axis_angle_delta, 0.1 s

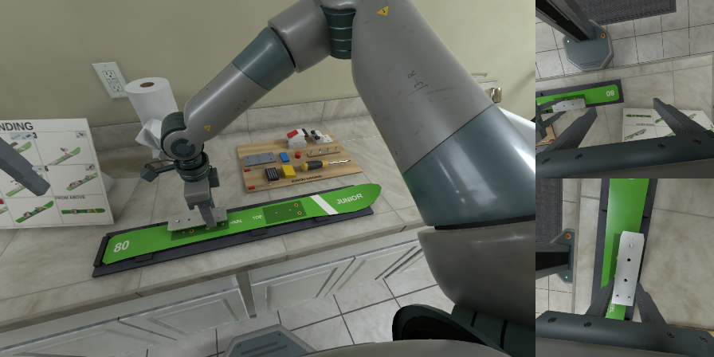R 473 65 54, 0 0 -100, 100 0 0, 47. L 439 375 274, 0 0 -100, 0 100 0, 128. Base. Head -14 46. Camera 134 -16 524, 67 -16 -72, -23 -97 0

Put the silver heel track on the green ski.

right position: -2.0 -0.1 -0.3; rotation: 0.39 0.88 0.28 0.1; gripper: 3.7
left position: 0.0 0.0 0.0; rotation: 1.00 0.08 0.01 0.1
base: 0.0 0.0 0.0
head: 0.1 -0.2
